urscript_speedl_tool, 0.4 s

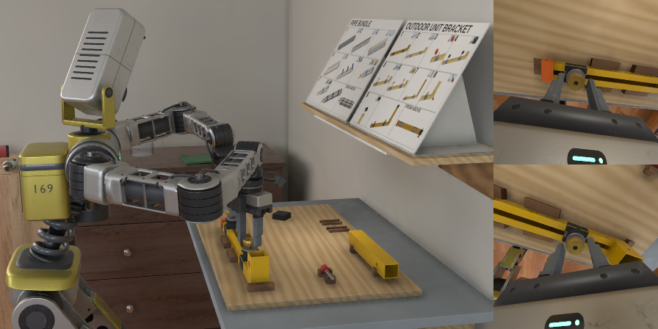R 2 541 1653, 0 100 0, 68 0 -73, 43. L -44 540 1911, 14 99 -1, 10 -2 -99, 43. Base. Camera 1431, 0 21 98, 100 1 0

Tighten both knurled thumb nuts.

speedl(in_tool([0.000, 0.000, 0.000, 0.00, 0.00, 0.00]), a=5) # right
rq_move(154) # right
speedl(in_tool([0.001, 0.002, -0.001, 0.04, -0.31, -0.16]), a=5) # left
rq_move(156) # left
set_base([0.000, 0.000, 0.000])
